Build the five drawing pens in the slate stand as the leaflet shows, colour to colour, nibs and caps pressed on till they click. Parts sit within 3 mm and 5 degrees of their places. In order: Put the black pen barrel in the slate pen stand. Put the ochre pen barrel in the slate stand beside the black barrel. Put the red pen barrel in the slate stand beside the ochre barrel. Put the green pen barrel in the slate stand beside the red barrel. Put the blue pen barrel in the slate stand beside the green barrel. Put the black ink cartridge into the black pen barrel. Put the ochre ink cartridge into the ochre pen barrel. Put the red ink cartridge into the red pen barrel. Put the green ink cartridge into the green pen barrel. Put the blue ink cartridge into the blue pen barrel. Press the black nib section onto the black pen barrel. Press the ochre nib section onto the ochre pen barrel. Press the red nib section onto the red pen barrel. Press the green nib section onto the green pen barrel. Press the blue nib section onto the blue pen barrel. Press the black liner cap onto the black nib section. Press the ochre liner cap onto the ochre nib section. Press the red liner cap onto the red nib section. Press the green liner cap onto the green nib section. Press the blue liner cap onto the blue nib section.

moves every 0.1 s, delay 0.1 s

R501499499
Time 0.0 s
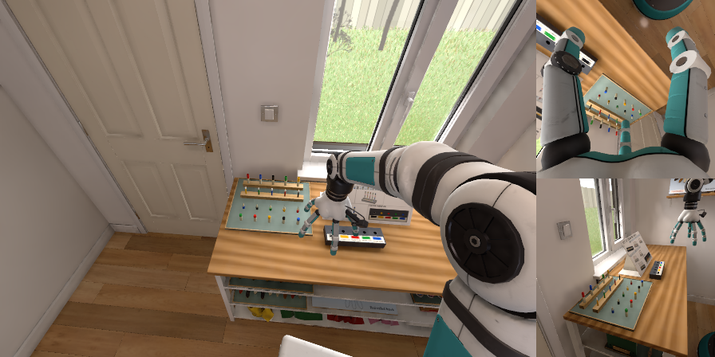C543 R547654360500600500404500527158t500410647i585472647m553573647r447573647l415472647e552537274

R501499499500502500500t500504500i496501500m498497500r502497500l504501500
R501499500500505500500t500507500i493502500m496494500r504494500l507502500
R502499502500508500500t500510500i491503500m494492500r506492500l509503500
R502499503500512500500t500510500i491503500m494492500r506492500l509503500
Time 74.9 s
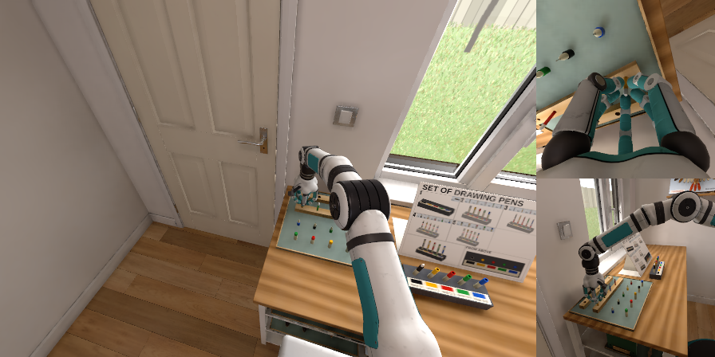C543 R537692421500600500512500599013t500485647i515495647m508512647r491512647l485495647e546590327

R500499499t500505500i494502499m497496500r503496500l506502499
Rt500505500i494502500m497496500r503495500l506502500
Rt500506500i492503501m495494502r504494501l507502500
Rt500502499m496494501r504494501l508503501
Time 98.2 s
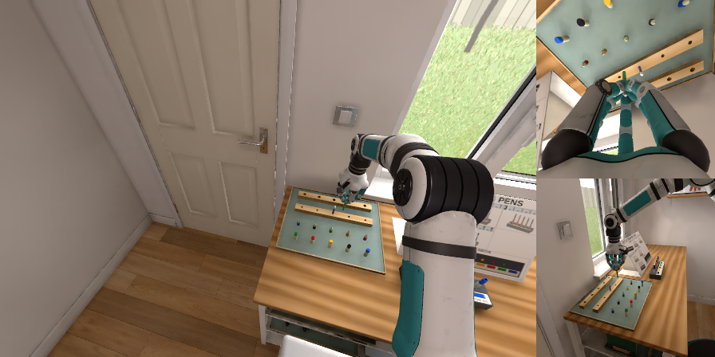C543 R577666400500600501512500599003t500490647i508497648m506507647r495508650l490497647e563561309

R542492468
R542494468
R542496467
R542497467
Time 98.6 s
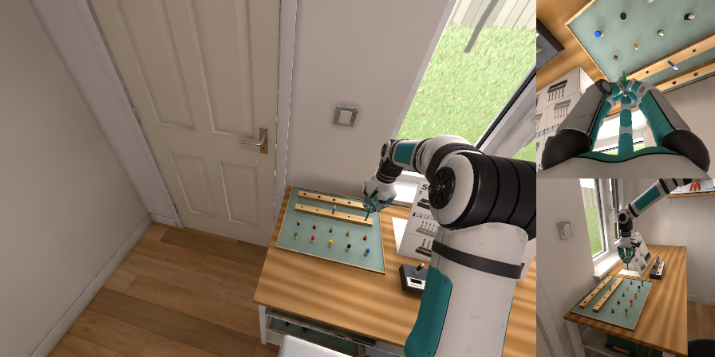C543 R598663384500600500512500599003t500490647i508497648m506507647r495508650l490497647e571553298

R542497468
R542498468
R542499467
R542499467
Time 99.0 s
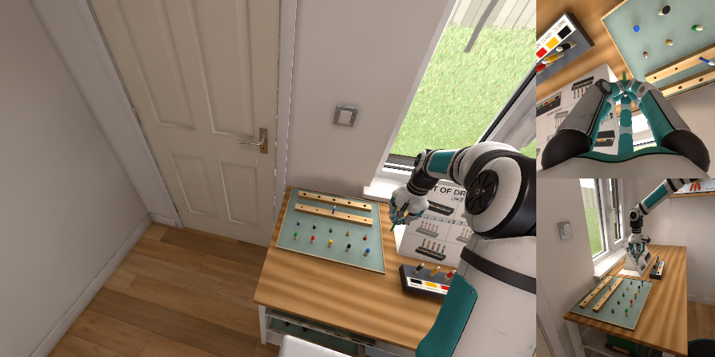C543 R617663371500600500512500599003t500490647i508497648m506507647r495508650l490497647e577549291

R542499468t500506496i489505493r507488493l509502495
R542499467
R542499467
R541499468
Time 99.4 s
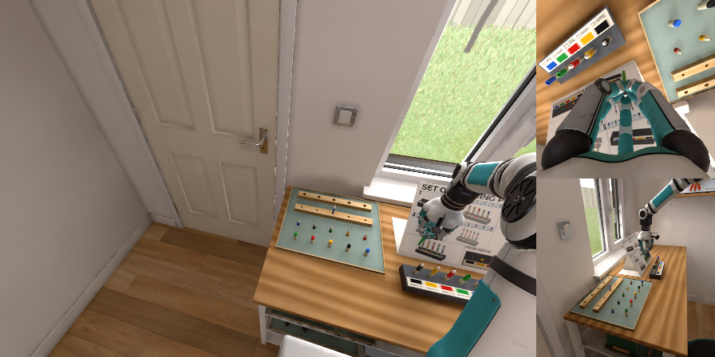C543 R636663357500600500512500599003t500490647i508497648m506507647r495508650l490497647e584549286

R541499468
R542499468
R541499468
R535500472
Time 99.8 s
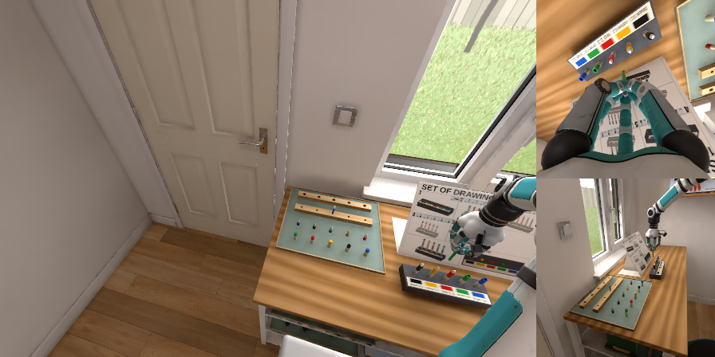C543 R652663345500600500512500599003t500490647i508497648m505507647r494508650l490497647e589549282

R529500476
R521499483
R514499488
R506499494
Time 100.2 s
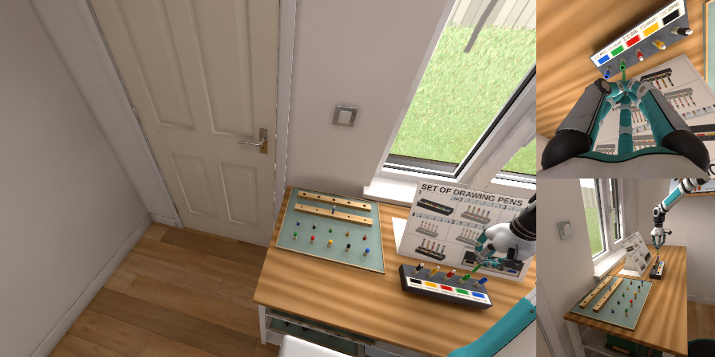C543 R664663336500600500512500599003t500490647i508497648m505507647r494508650l490497647e595551279

hold
hold
hold
hold
